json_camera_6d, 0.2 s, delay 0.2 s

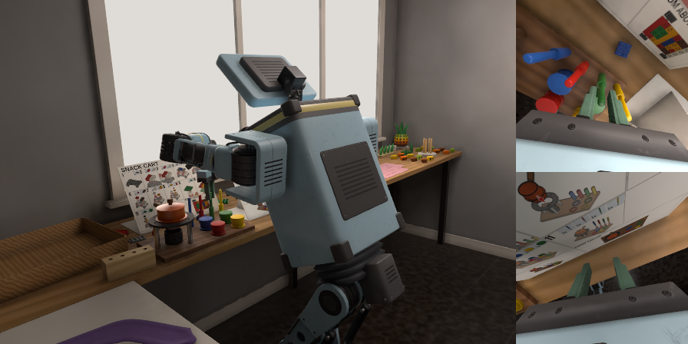R 145 74 1821, 4 98 22, 86 -14 48, 40. L -204 104 1643, 5 97 22, 40 -22 89, 21. Base. Camera 584, -4 -97 -22
{"right": {"position": [0.145, 0.074, 1.821], "rotation": [-0.503, -0.169, 0.848, 0.863, -0.144, 0.483], "gripper": 0.040}, "left": {"position": [-0.204, 0.104, 1.643], "rotation": [-0.915, -0.044, 0.401, 0.401, -0.220, 0.889], "gripper": 0.021}, "base": [0.000, 0.000, 0.000]}

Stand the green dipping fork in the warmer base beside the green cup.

{"right": {"position": [0.145, 0.074, 1.821], "rotation": [-0.503, -0.169, 0.848, 0.863, -0.144, 0.484], "gripper": 0.040}, "left": {"position": [-0.204, 0.094, 1.641], "rotation": [-0.915, -0.044, 0.401, 0.401, -0.220, 0.889], "gripper": 0.021}, "base": [0.000, 0.000, 0.000]}
